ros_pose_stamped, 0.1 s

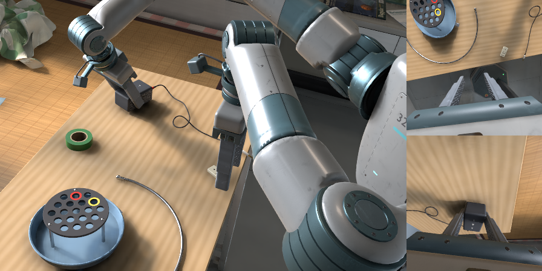R 404 -646 28, -46 -19 -86, 38 -92 0, 55. L 395 -183 170, -2 2 -100, -75 -66 0, 60. Camera 793 316 755, -43 -65 -63, -88 47 12
right_pose: {position: {x: 0.4043, y: -0.6460, z: 0.0285}, orientation: {x: 0.947, y: 0.188, z: -0.255, w: 0.050}}
right_gripper: {position: 0.0547}
left_pose: {position: {x: 0.3953, y: -0.1826, z: 0.1702}, orientation: {x: -0.912, y: 0.409, z: 0.014, w: 0.005}}
left_gripper: {position: 0.0596}

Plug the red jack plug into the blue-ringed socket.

right_pose: {position: {x: 0.4049, y: -0.6460, z: 0.0230}, orientation: {x: 0.946, y: 0.193, z: -0.255, w: 0.051}}
right_gripper: {position: 0.0448}
left_pose: {position: {x: 0.3951, y: -0.1823, z: 0.1703}, orientation: {x: -0.913, y: 0.409, z: 0.014, w: 0.005}}
